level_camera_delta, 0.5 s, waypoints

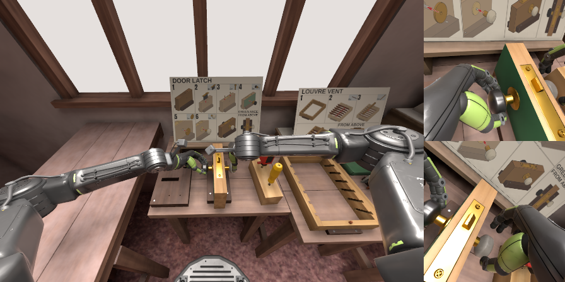R 89 475 366, 5 100 -2, -1 2 100, 54, tips 15 13 124, 23 82 125, 6 82 125, -10 40 66, -21 39 60. L -33 504 361, 71 69 -14, 1 -21 -98, 39, tips 15 -19 124, 24 -73 125, 6 -73 125, -10 -43 56, -22 -42 51. Base. Head 0 43. Camera 592, 0 69 72, 100 0 0

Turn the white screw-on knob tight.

R501525492540500500501t500499500i500499500m500500500r500500500l500500500 L500501500500499500485t506471493i497516496m501515495r500500500l500500500 B500500500
